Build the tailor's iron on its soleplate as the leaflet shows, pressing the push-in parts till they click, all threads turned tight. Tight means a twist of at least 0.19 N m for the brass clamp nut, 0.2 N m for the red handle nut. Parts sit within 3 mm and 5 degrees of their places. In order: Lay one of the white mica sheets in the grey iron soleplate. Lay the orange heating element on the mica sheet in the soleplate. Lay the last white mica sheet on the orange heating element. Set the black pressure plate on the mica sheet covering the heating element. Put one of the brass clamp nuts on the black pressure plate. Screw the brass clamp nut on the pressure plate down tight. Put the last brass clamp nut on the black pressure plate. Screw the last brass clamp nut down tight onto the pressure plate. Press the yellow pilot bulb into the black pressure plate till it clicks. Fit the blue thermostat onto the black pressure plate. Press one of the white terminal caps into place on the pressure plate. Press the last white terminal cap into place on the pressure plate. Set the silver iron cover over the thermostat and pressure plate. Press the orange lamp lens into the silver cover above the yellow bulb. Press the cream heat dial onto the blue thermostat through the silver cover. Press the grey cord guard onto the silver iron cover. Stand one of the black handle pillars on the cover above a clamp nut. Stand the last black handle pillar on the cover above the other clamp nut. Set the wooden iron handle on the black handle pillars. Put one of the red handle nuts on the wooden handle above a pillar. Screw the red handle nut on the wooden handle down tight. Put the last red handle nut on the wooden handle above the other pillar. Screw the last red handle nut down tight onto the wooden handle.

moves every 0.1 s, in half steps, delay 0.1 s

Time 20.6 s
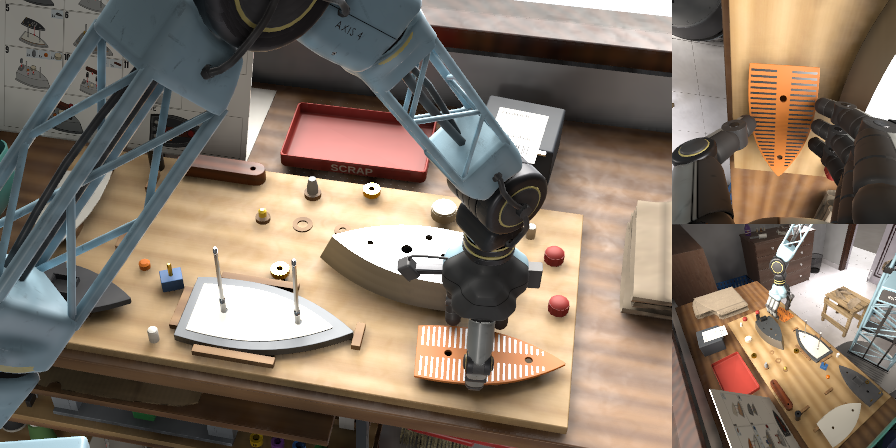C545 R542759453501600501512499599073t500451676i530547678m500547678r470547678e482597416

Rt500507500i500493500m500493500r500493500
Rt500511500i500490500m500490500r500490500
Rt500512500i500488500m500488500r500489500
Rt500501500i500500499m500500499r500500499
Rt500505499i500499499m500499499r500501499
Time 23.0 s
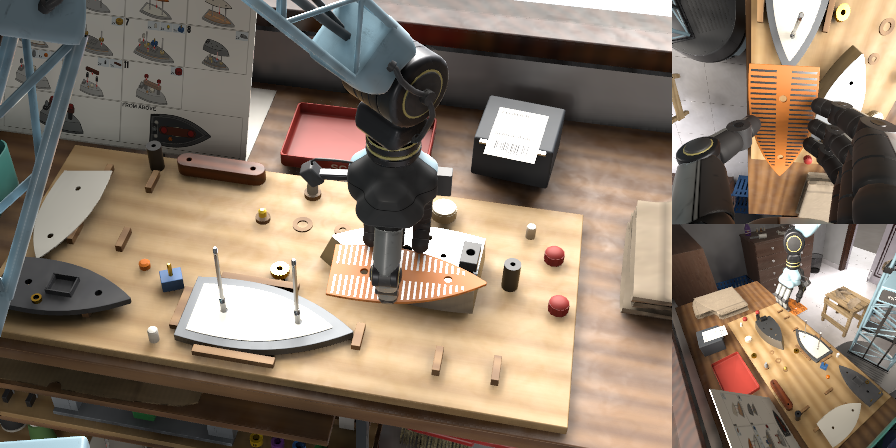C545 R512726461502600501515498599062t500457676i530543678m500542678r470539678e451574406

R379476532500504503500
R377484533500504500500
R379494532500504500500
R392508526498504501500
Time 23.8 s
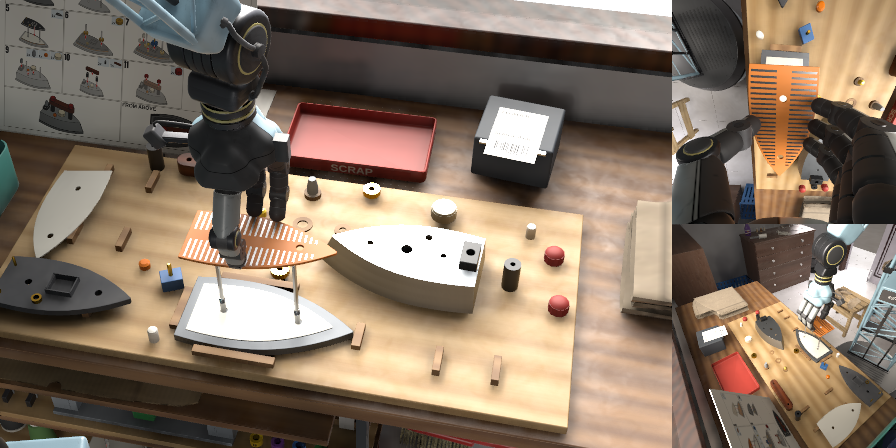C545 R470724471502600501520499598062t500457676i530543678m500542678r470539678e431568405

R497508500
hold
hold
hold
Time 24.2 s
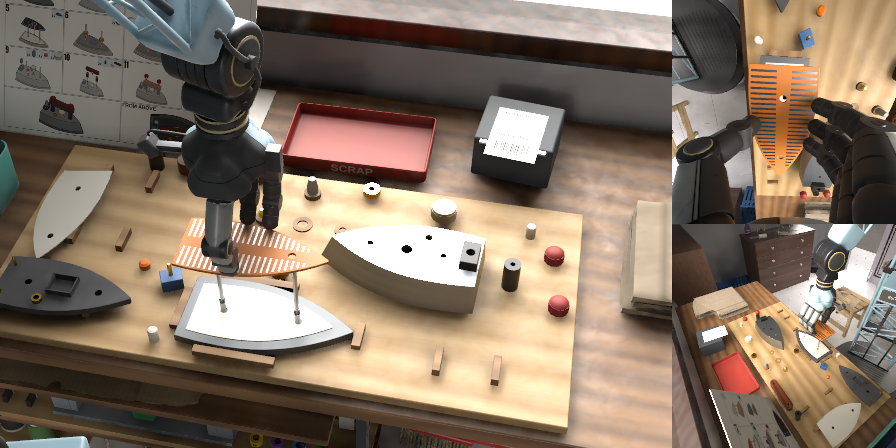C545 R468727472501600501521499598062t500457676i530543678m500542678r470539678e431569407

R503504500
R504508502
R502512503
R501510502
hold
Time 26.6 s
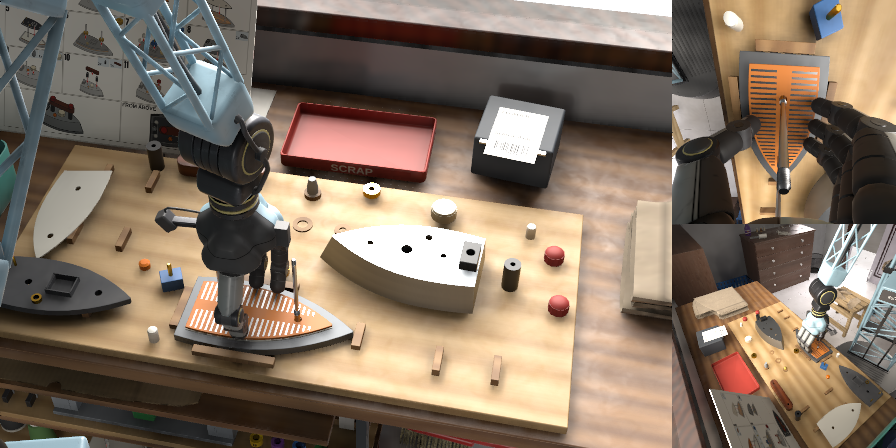C545 R469758472501600501521499598063t500457675i530543678m500543678r470541678e442585429

Rt500492500i500505500
Rt500493500i500502500
hold
hold
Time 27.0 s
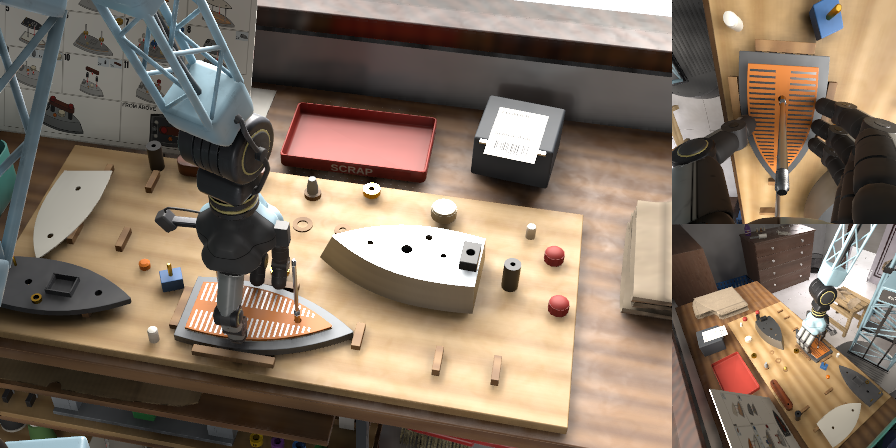C545 R469758472501600501521499598074t500450675i530548678m500547678r470547678e442585429

Rt500497500
Rt500499501
hold
R500498500
R500490500t500501500
R500478500t500502500
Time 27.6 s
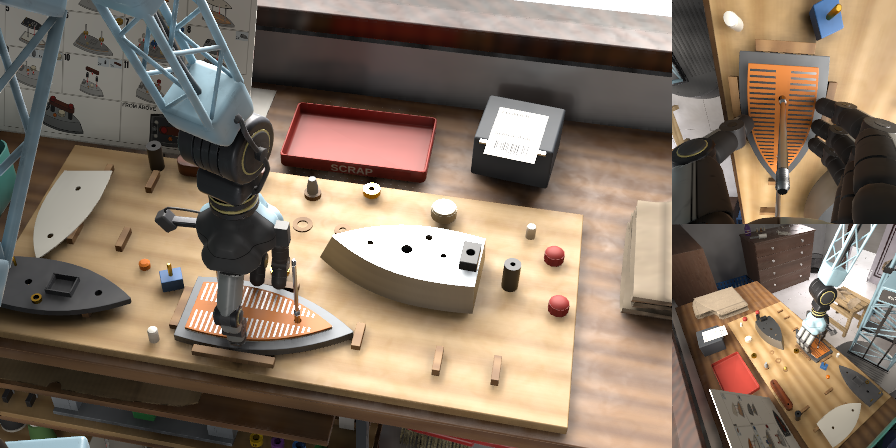C545 R469758472501600501521499598076t500447676i530548678m500547678r470547678e442585429

R500462500
R500446500t500502500
R500424500
R499406498
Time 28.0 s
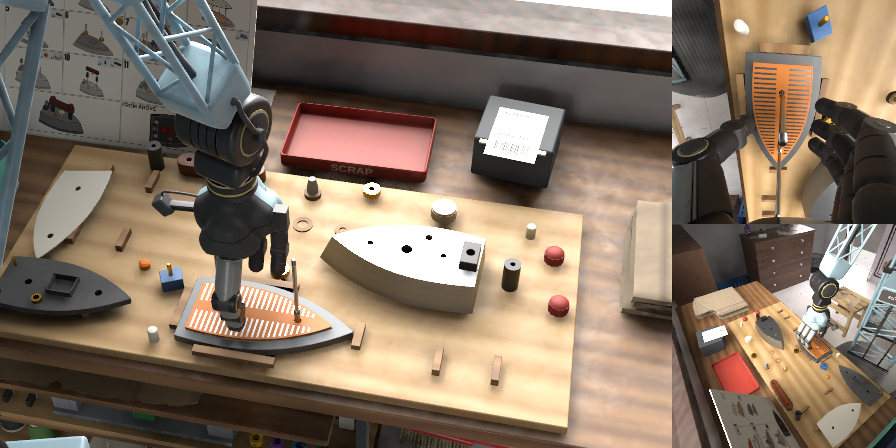C545 R469749472501600501521498598075t500449676i530548678m500547678r470547678e440580424

R500406500500502500500
R497418502500504500500
R484440515500512500500
R466458528501520502500
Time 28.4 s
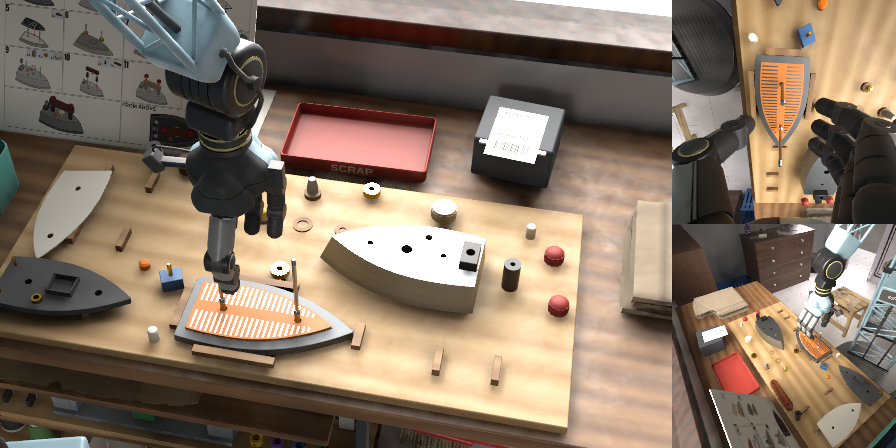C545 R468732472502600502523498597074t500449676i530548678m500547678r470547678e433572411

R442478546503536500500
R425492559503548498500
R414506565505554496500
R414514565505552496500
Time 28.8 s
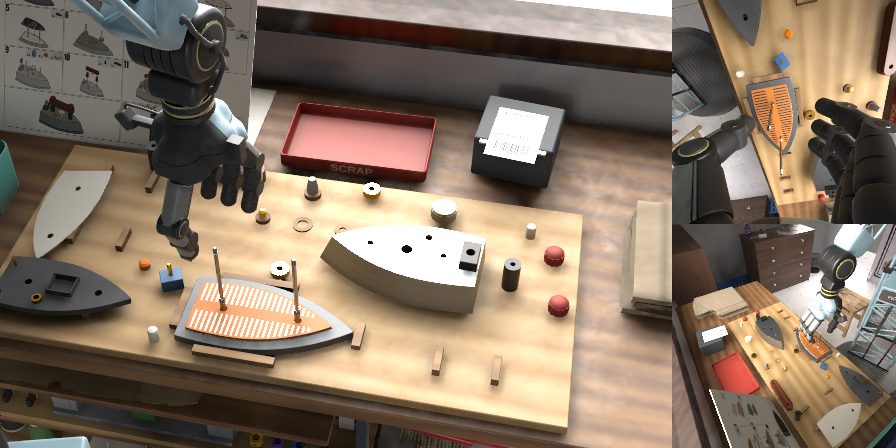C545 R456728482503600503548496588074t500449676i530548678m500547678r470547678e425570411

R418520564505552496500
R418524564505552496500
R417526566506552495500
R418528564505552494500
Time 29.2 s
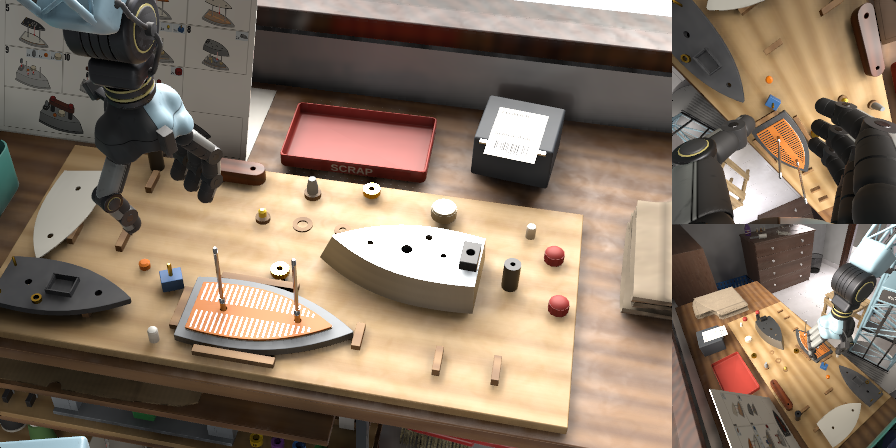C545 R440732495507600505576492564074t500449676i530548678m500547678r470547678e412574420

R417530566504552495500
R411536568504554495500
R409540572504558495500
R405542574502560493500
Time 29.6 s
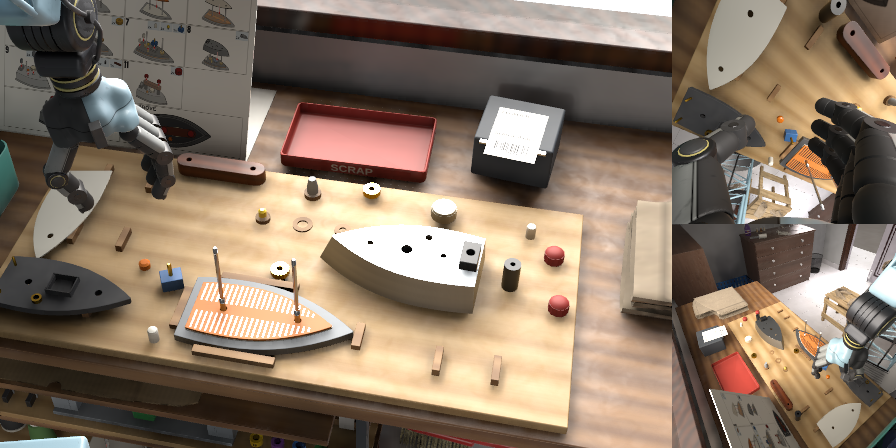C545 R422738508512599503594487532074t500449676i530548678m500547678r470547678e394582430

R405544574502558493500
R415542567502552493500
R428540557501546494500
R449532541499534496500
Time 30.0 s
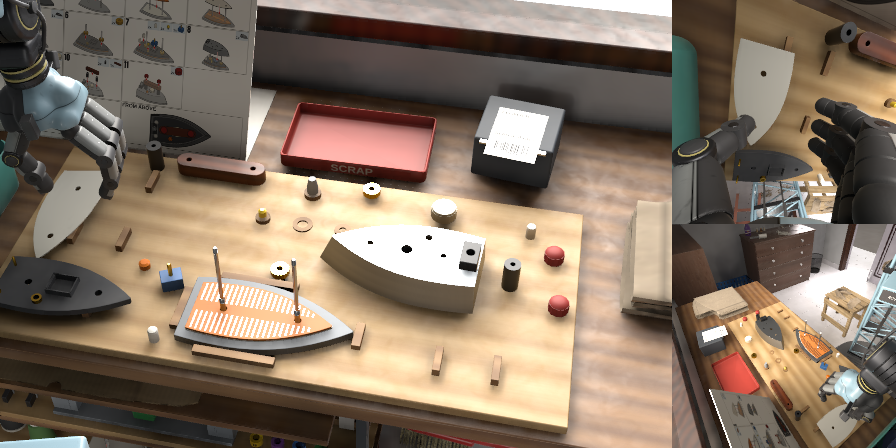C545 R405746522517599498598483494074t500449676i530548678m500547678r470547678e373597441

R465526529500522497500
R484514515502512499500
hold
hold
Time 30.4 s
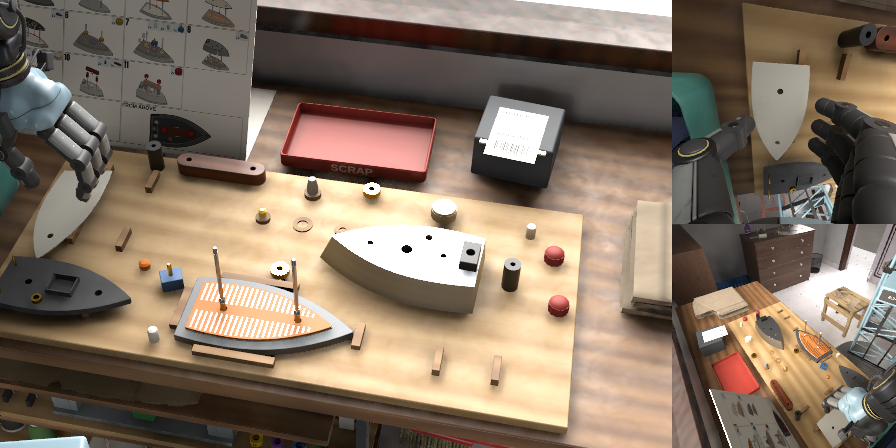C545 R398751527519598495596481479074t500449676i530548678m500547678r470547678e364607446

hold
R502512499
R502528499
R502540499
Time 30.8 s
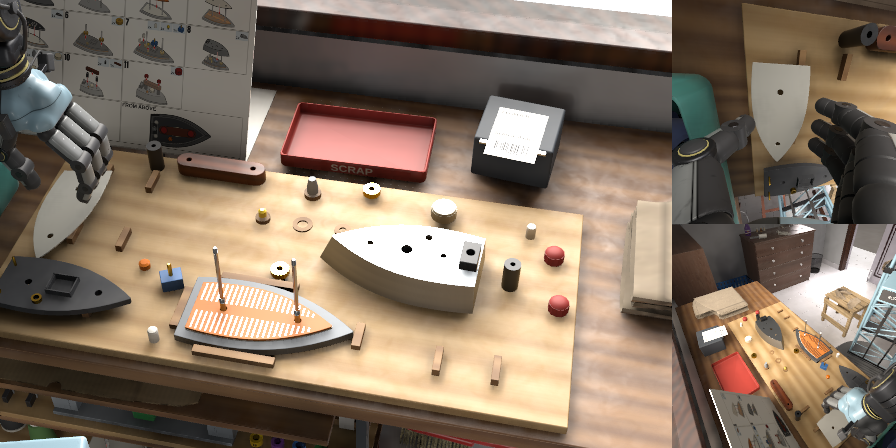C545 R398752527518598496596481479074t500449676i530548678m500547678r470547678e364608446

R503540500
R503530500
R502520499
R500508500
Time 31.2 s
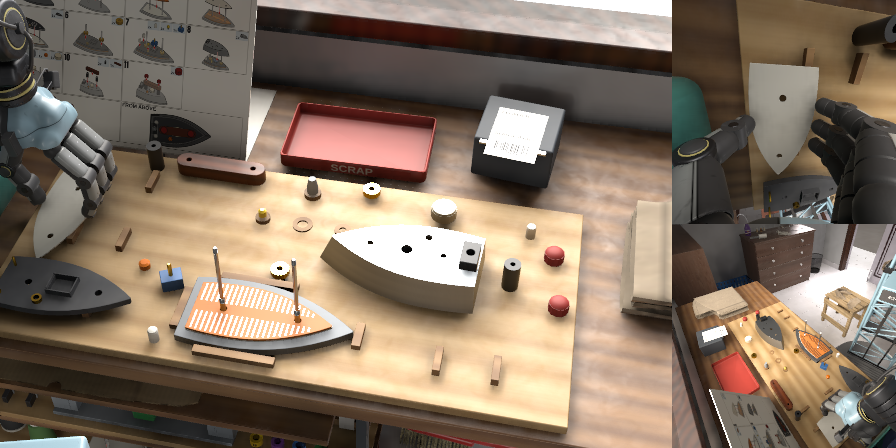C545 R398760527518598496596481479074t500449676i530548678m500547678r470547678e364612449

R500502500
hold
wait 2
Rt500504500i500497500m500497500r500497500
Rt500507500i500493500m500493500r500493500
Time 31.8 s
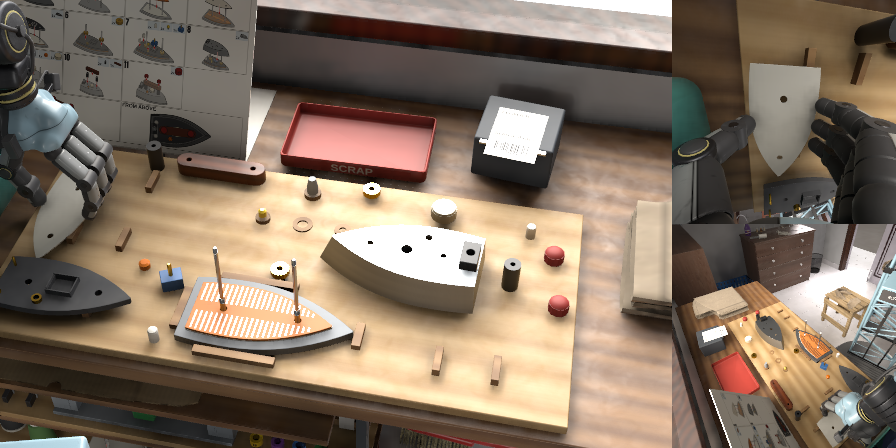C545 R398760527518598496596482479074t500450676i530548678m500547678r470547678e364612449

Rt500510500i500490500m500490500r500490500
Rt500512500i500488500m500488500r500488500
Rt500502499i500500501m500499500r500501500
R502502499500500500500t500507499i500499500m500498500r500501500
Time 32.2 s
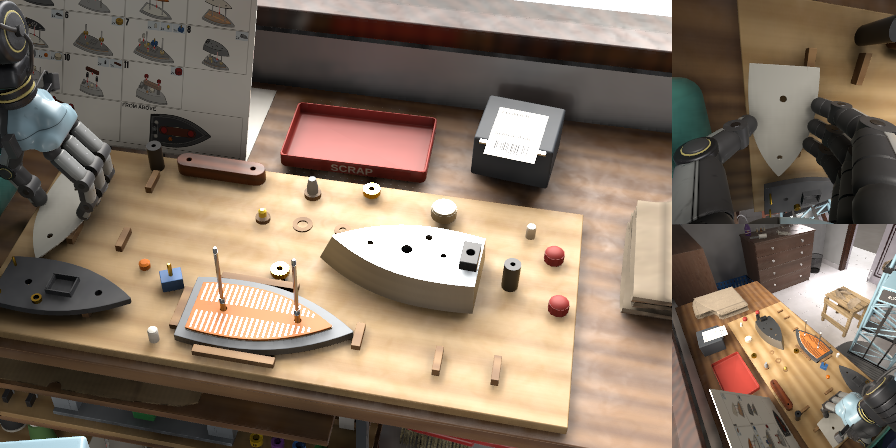C545 R398760527518598496596482479066t500452677i530542678m500541678r470538678e364612449

Rt500511498i500497499m500497499r500500499
Rt500513498i500496499m500496499r500497499
hold
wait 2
R504492499
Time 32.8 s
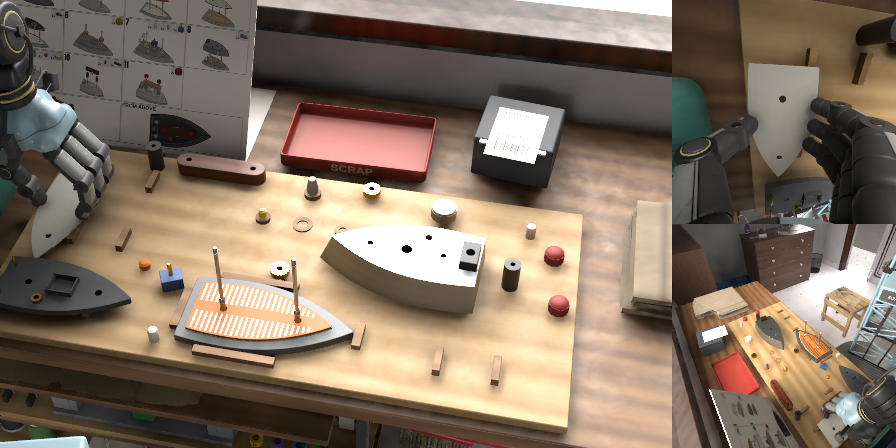C545 R398760527518598496596482479065t500453676i530542678m500542678r470539677e364612449

R504484499
R504470499
R502462499t500512498i500493499m500493499r500496500
R508446494500496500500m500492499
